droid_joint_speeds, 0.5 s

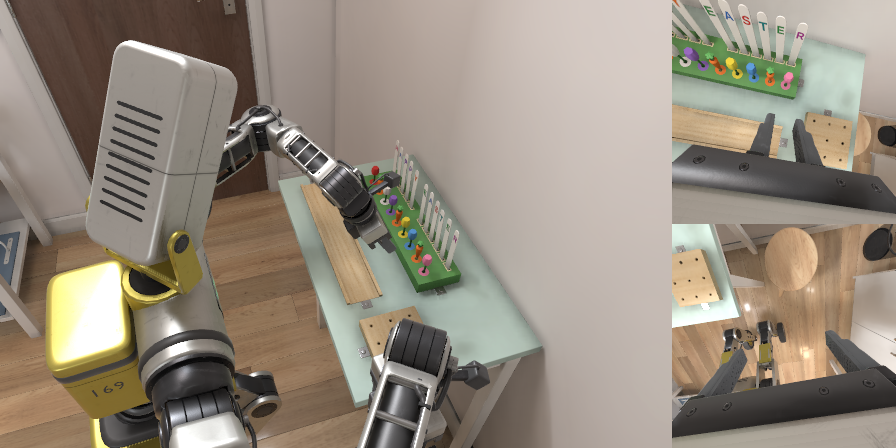R joints -12 114 35 127 122 -92 48, 298 -286 261, 0 0 -100, 0 -100 0, 110. L joints 89 37 -81 117 63 -90 74, 473 100 177, 50 -3 -87, -7 -100 0, 27. Torso joints 350. Base. Camera 114 -502 947, 26 64 -72, 93 -37 1

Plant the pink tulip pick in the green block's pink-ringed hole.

[0.00, 0.00, 0.00, 0.01, -0.01, 0.00, 0.00, 0.00, 0.01, 0.00, 0.00, 0.02, 0.01, -0.01, 0.02, 0.76, 0.002, 0.000, 0.000, 0.000]
